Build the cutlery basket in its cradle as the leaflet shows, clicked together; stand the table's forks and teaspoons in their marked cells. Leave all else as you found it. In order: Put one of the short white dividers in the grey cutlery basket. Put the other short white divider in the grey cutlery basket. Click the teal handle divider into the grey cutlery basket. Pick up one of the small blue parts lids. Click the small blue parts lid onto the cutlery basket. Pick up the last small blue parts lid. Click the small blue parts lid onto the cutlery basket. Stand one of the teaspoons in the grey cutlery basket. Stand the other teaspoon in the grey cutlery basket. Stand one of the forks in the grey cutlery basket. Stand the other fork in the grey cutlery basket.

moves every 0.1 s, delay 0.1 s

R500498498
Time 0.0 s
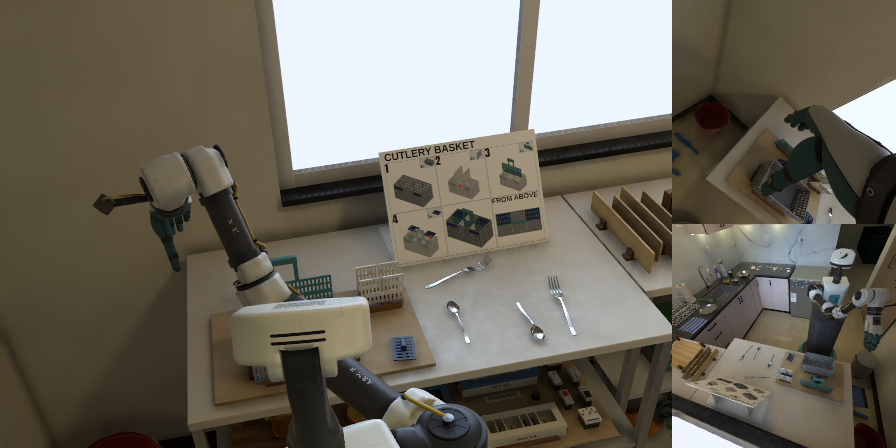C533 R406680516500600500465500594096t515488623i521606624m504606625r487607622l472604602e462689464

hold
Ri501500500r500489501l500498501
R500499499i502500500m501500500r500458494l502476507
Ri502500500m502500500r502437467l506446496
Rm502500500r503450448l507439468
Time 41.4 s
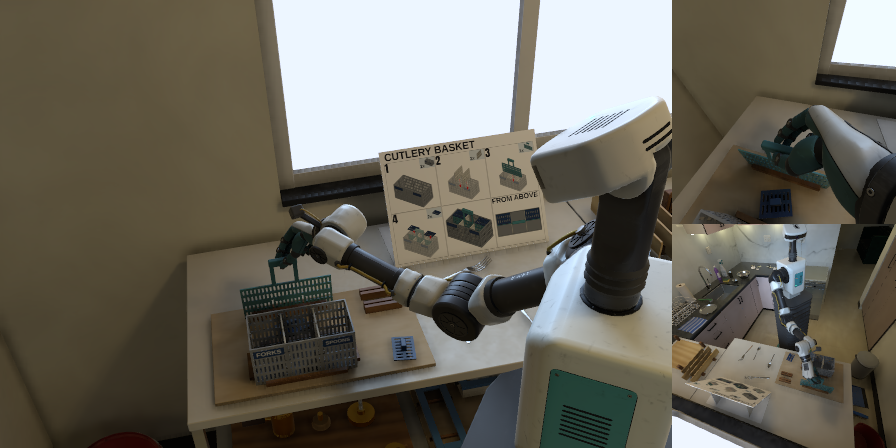C533 R449733573439579492483496598010t515532624i524556626m506557625r490540565l479539559e539708495

Rr500500497l501500497
R501495498r500500497
R501484497r500500497l500500498
R503470495r500500497l500500498
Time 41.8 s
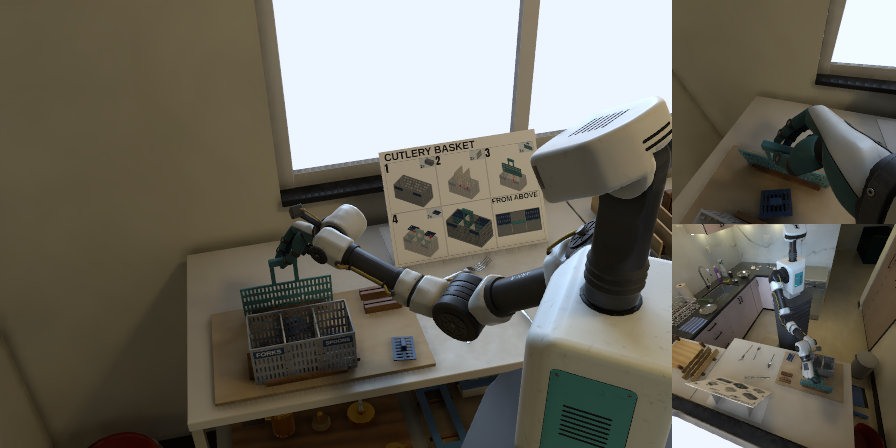C533 R449733573439579492483497598009t515532624i524556626m506556625r490540561l479539555e539708495

R508458485500499500500
R513454475500498499500r500501498l500501498
R517453466
R517455461
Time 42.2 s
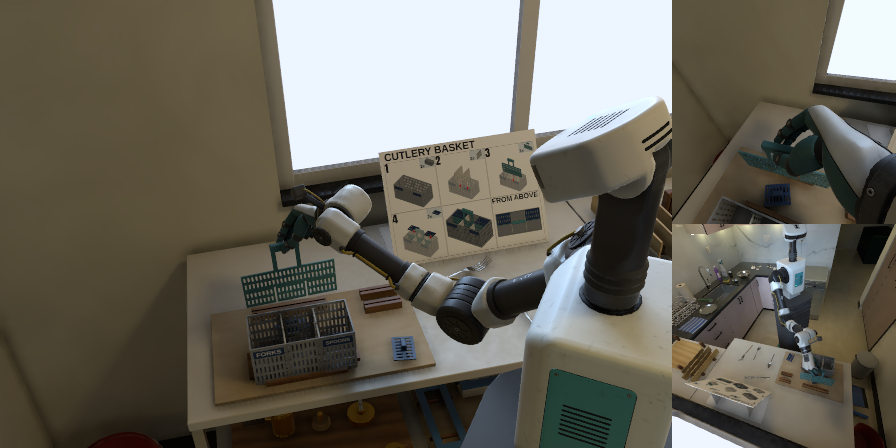C533 R453716566439579492482496598009t515532624i524556626m506557625r490540558l479540553e541710495

R516462455499499499500t502519494r500501498l500501499
R513470451498500499500
R508484448498501500500
R503496451498501501500r499502499l500501499
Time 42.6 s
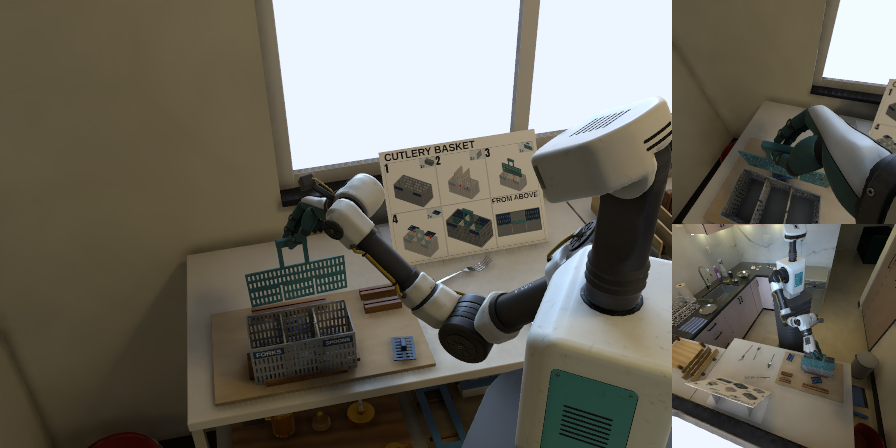C533 R458702548440579491482498598009t515532624i524556626m506557625r490541556l478541552e541714488

R501505462
R500508476499500500500
R500505489
R500501496499500500500
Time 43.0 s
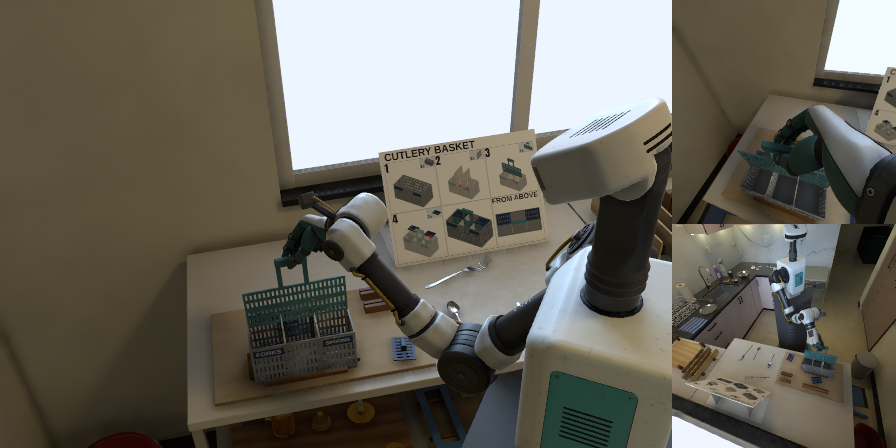C533 R458704534439578490483499599009t515532624i524556626m506557625r490543556l478542551e539718474

hold
hold
hold
R501499498500501500500
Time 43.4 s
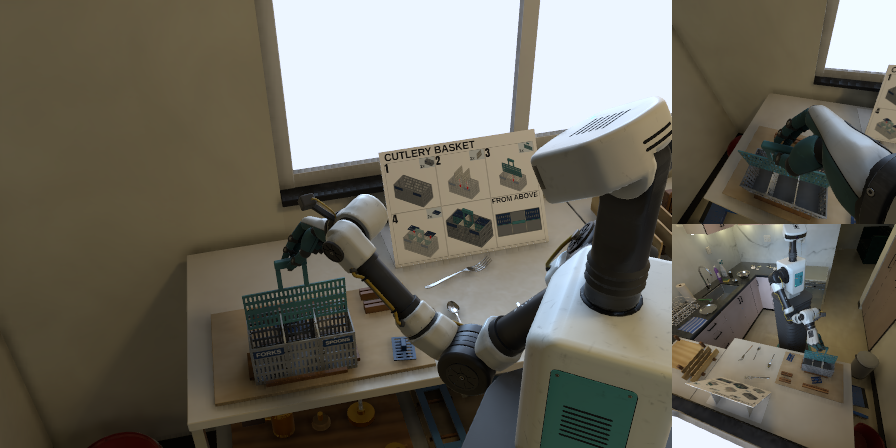C533 R458705534439578490483500599009t515532624i524556626m506557625r490543556l478542551e539719473

R502500499
R502501500499501500500
R501500500499501501500
R501501499
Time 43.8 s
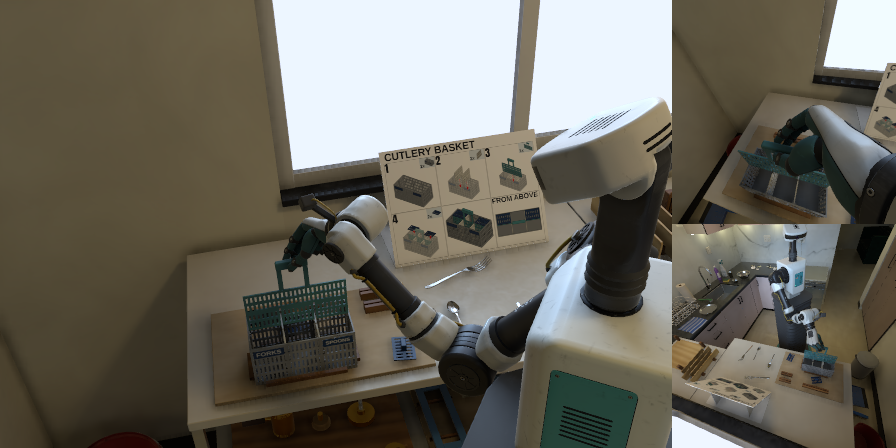C533 R459706535439578490485501599009t515532624i524556626m506557625r490543556l478542551e539719473

R501502498
R500503498
R500504499
R501504499
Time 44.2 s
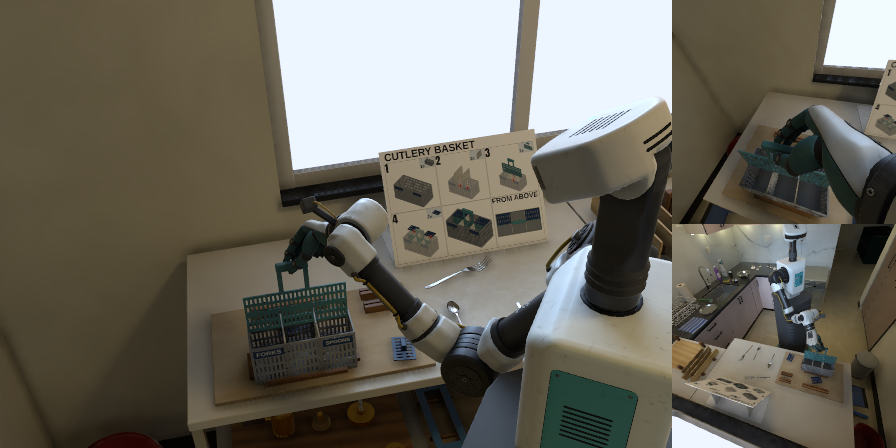C533 R459707535438578490485501599009t515532624i524556626m506557625r490543556l478542551e540720473

R501504499
R501504498
R500503498
R500501498
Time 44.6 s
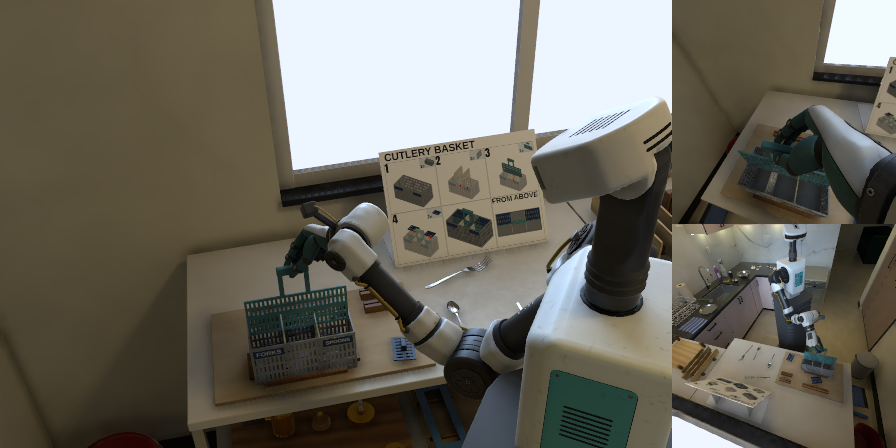C533 R459710535438578490485501599009t515532624i524556626m506557625r490543556l478542551e541721473

hold
hold
hold
R501508499t503528489i497485494m499488494
R501519499t504535484i496482492m499484491
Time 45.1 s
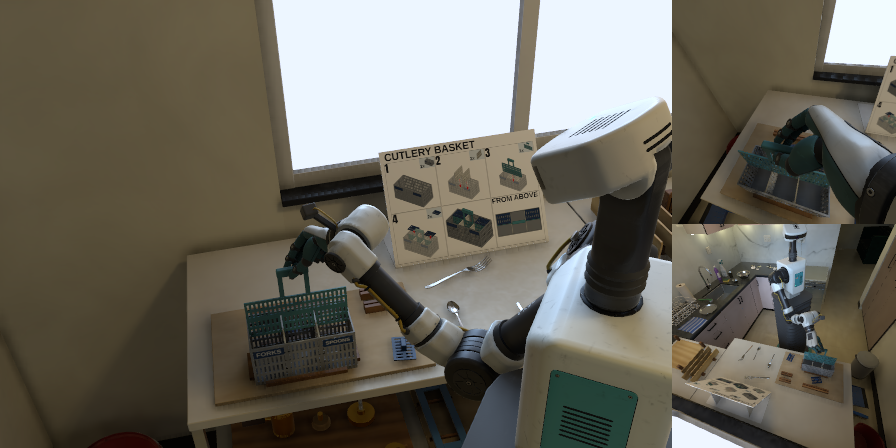C533 R459710535438578490485501599009t515532624i524556626m506557625r490543556l478542551e541721472

R501526498t504535483
R501527498t504536483i494481492m499483491
R500528498i493481491
R500526499
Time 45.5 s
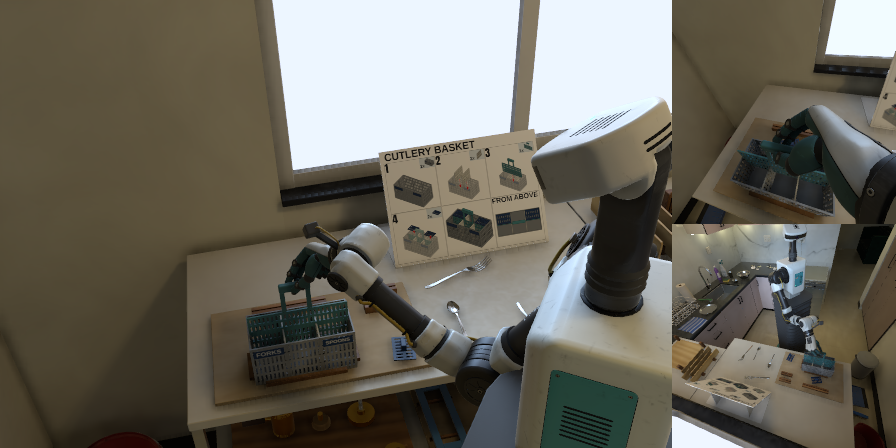C533 R459722535438578490485501599008t516533624i527555626m508556625r490543556l478542551e546724470

R501522499
R501516499
R500511499
R500508499501500500500
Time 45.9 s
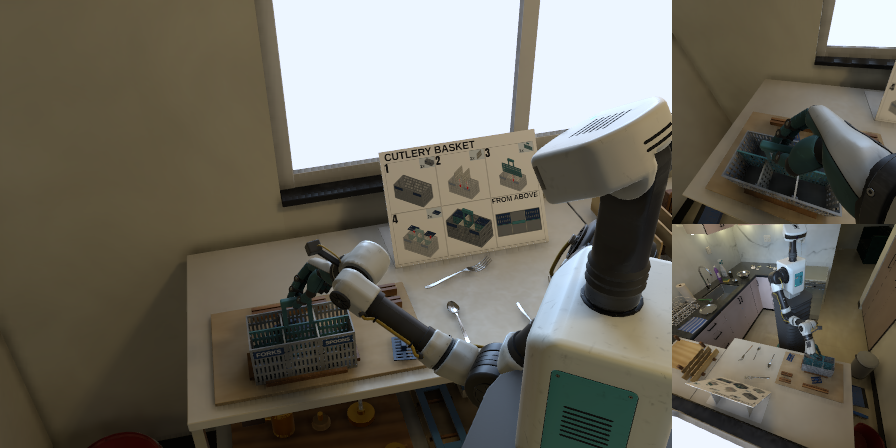C533 R459731535438578490485501599008t516532625i527554625m509555625r490543556l478542551e550726468

R500507498
R501507497
R501510498t503537482m495485491
R500512498
